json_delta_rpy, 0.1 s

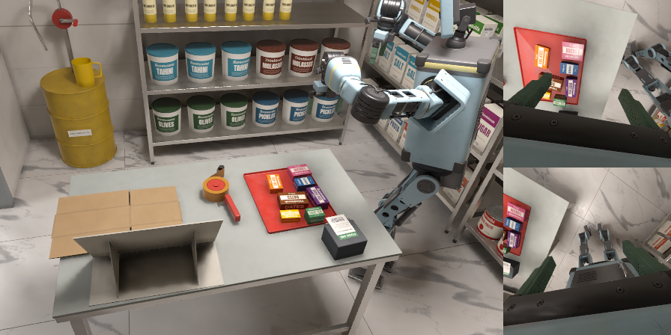R 300 7 476, 0 0 -100, 0 -100 0, 110. L 373 335 335, 0 0 -100, -70 -71 0, 110. Base. Camera -113 1705 1124, 40 -68 -61, -84 -55 6

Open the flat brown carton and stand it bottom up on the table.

{"base": {"forward": 4.0, "left": -6.8, "turn_left": 0.9}}
